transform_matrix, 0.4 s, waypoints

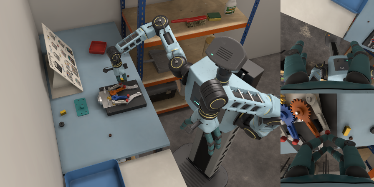R 209 -544 92, -18 10 -98, -50 -86 0, 0, tips 18 -4 130, 19 8 131, -19 5 130, -19 -7 130. L 412 165 532, 0 0 -100, 0 -100 0, 112, tips 19 66 131, 19 -66 131, -19 -66 131, -19 66 131. Base. Camera 927 424 1375, -43 -48 -76, -76 65 2
right matrix: 0.846 -0.503 -0.176 0.209 -0.492 -0.864 0.104 -0.544 -0.204 -0.001 -0.979 0.092; gripper: 0.000; thumb: 0.018 -0.004 0.130; index: 0.019 0.008 0.131; middle: -0.019 0.005 0.130; ring: -0.019 -0.007 0.130
left matrix: 1.000 0.001 -0.002 0.412 0.001 -1.000 0.001 0.165 -0.002 -0.001 -1.000 0.532; gripper: 0.112; thumb: 0.019 0.066 0.131; index: 0.019 -0.066 0.131; middle: -0.019 -0.066 0.131; ring: -0.019 0.066 0.131
base: 0.000 0.000 0.000

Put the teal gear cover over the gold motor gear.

right matrix: 0.407 -0.910 -0.080 0.276 -0.895 -0.415 0.167 -0.552 -0.185 0.004 -0.983 0.115; gripper: 0.010; thumb: 0.018 -0.014 0.132; index: 0.019 0.013 0.132; middle: -0.019 0.013 0.131; ring: -0.019 -0.013 0.131
left matrix: 1.000 0.001 -0.002 0.412 0.001 -1.000 -0.001 0.166 -0.002 0.001 -1.000 0.532
